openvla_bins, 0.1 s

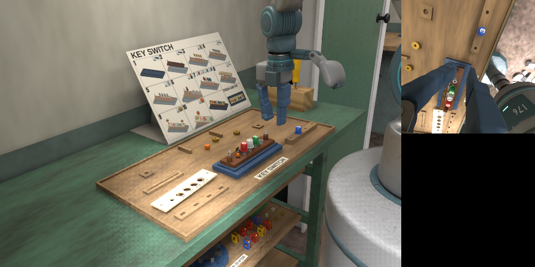R 208 -37 922, 7 92 37, 73 21 -65, 25. Camera 442, -6 -91 -40

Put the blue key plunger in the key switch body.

141 127 138 128 128 128 70
